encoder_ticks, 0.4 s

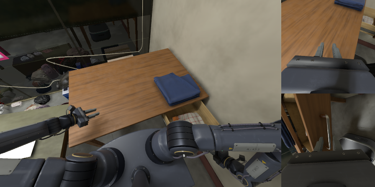R joints 114 54 -17 100 63 70 -94, -25 -480 717, 71 5 -71, -71 -4 -71, 33. L joints 64 37 36 129 44 26 -144, 374 180 872, 36 -75 -56, -90 -43 0, 28. Torso joints 504. Base. Head -17 57. Camera 37 -21 1504, 52 -16 -84, -30 -96 0
3343,2660,1860,3187,2761,2844,975,33,2778,2466,2455,3514,2553,2346,406,28,504,0,0,2048,1852,2700

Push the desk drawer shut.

3323,2693,1883,3190,2798,2803,960,30,2778,2466,2455,3514,2553,2346,406,28,504,0,0,2048,1852,2700
